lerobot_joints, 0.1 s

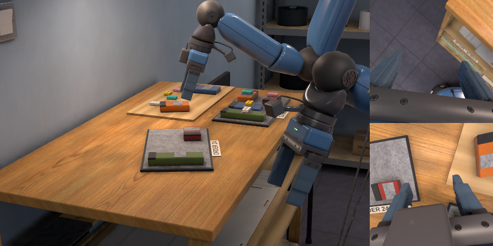R joints 15 12 112 0 -106 2, 527 -334 100, 29 -8 -95, -30 -96 -1, 70. L joints 10 10 109 4 -96 160, 558 287 78, 39 1 -92, -17 -98 -8, 94. Torso joints 711. Base. Camera 1029 1104 512, -31 -90 -31, -94 33 -2
{"right_j1.pos": 14.7, "right_j2.pos": 11.7, "right_j3.pos": 112.1, "right_j4.pos": -0.3, "right_j5.pos": -106.0, "right_j6.pos": 2.4, "right_grip.pos": 74, "left_j1.pos": 10.2, "left_j2.pos": 10.0, "left_j3.pos": 108.5, "left_j4.pos": 3.7, "left_j5.pos": -95.7, "left_j6.pos": 160.0, "left_grip.pos": 100, "t1.pos": 711.1, "forward.pos": 0.0, "left.pos": 0.0, "turn_left.pos": 0.0}

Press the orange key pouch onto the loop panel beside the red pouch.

{"right_j1.pos": 22.3, "right_j2.pos": 12.5, "right_j3.pos": 110.6, "right_j4.pos": 1.8, "right_j5.pos": -105.3, "right_j6.pos": -4.3, "right_grip.pos": 74, "left_j1.pos": 10.2, "left_j2.pos": 10.0, "left_j3.pos": 108.5, "left_j4.pos": 3.6, "left_j5.pos": -95.7, "left_j6.pos": 160.0, "left_grip.pos": 100, "t1.pos": 711.1, "forward.pos": 0.0, "left.pos": 0.0, "turn_left.pos": 0.0}
